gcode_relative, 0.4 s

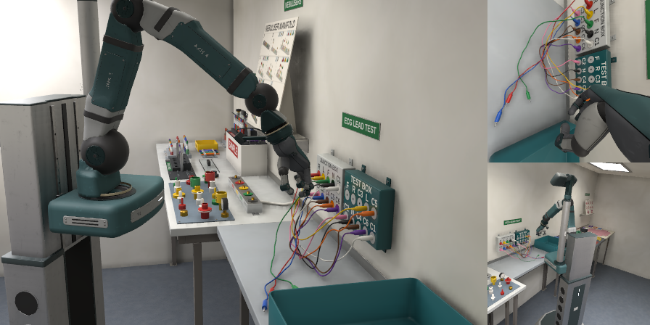R 532 4 249, 18 -53 -83, 57 74 -35, 11, tips 18 28 107, 17 65 108, 7 44 74. Base. Camera 652 -1091 575, -21 95 -22, 98 22 0

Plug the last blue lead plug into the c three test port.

G91 G1 X-31.6 Y-26.8 Z-23.0 A6.6 B-3.5 C-13.9 S11.5
